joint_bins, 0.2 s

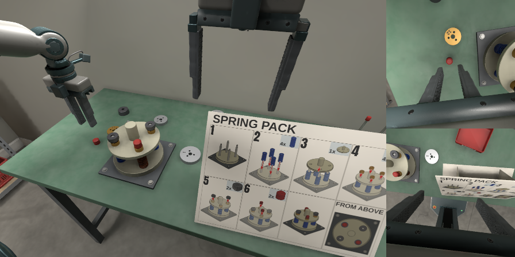R joints 145 9 -110 100 -37 78 -106, 440 44 339, 0 0 -100, 0 -100 0, 128. L joints -25 118 13 105 112 -69 21, 503 528 112, 1 0 -100, 0 -100 0, 36. Torso joints 638. Base. Head 17 41. Camera 135 28 521, 72 22 -66, 29 -96 0

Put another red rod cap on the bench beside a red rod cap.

128 128 128 128 128 128 128 255 137 136 133 141 136 124 142 72 128 128 128 128 128 128
